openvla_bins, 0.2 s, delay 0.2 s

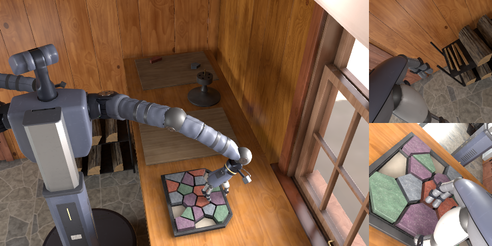R 135 308 1612, 0 77 64, -97 16 -19, 57, tips 15 9 124, 24 81 125, 6 81 125, -10 43 56, -22 42 51. L -692 -89 1967, 0 77 64, 33 61 -72, 85, tips 15 3 125, 24 -97 125, 6 -97 126, -10 -40 66, -21 -39 59. Base. Camera 2143, 0 -76 -64

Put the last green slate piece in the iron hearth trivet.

128 122 125 128 126 128 195 128 128 128 128 128 128 128 128 128 128 128 130 128 128 130 128 128 128 128 128 128 227 128 128 128 128 128 128 128 128 128 128 128 128 128 128 128 128 128 128
